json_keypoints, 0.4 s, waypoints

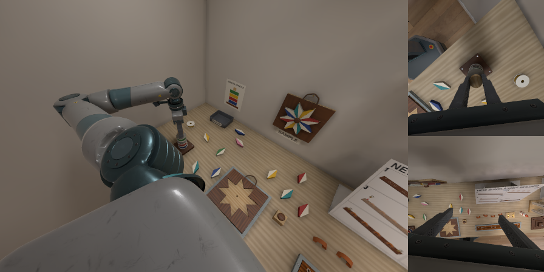R 723 -39 527, 0 0 -100, 0 -100 0, 128. L 251 594 128, 0 0 -100, 31 95 0, 32. Base. Head 60 46. Camera 95 72 658, 35 60 -72, 86 -50 0
{"right": {"points": [723.2, -38.8, 647.1, 722.9, 34.9, 527.0, 723.0, -113.1, 527.3]}, "left": {"points": [250.9, 594.3, 248.0, 258.7, 619.1, 128.0, 242.5, 569.3, 128.1]}, "base": [0.0, 0.0, 0.000], "head": [1.042, 0.808]}

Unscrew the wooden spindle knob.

{"right": {"points": [723.1, -38.8, 647.2, 722.9, 35.0, 527.1, 723.0, -113.0, 527.3]}, "left": {"points": [250.7, 594.3, 248.0, 236.1, 609.4, 128.0, 265.1, 578.2, 128.1]}, "base": [0.3, 0.1, 0.000], "head": [1.039, 0.806]}
